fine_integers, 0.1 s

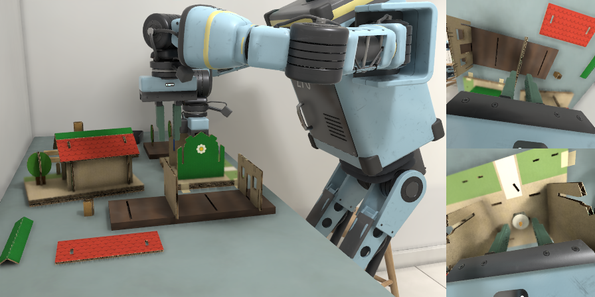R 433 -19 34, 0 0 -100, 1 100 0, 47. L 545 226 160, -1 0 -100, 100 1 -1, 20. Base. Camera 695 1144 361, -27 -93 -24, -96 28 1
43328,-1917,3365,105,31400,29,4652,54478,22569,16025,-22087,-22291,81,2005,0,0,0

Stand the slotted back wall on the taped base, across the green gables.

43266,-2389,7806,-462,31393,24,4652,54406,22464,12561,-22113,-22319,57,2005,-11,16,0
